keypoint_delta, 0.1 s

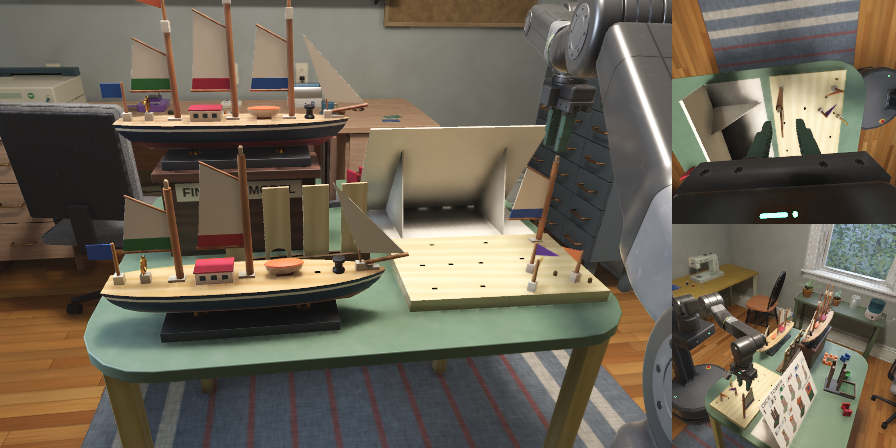R 455 266 936, -1 100 0, 11 0 -99, 34. Base. Camera 524, 1 44 90, 100 -2 0

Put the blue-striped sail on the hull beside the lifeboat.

R514506507501499502501500502 B500500500
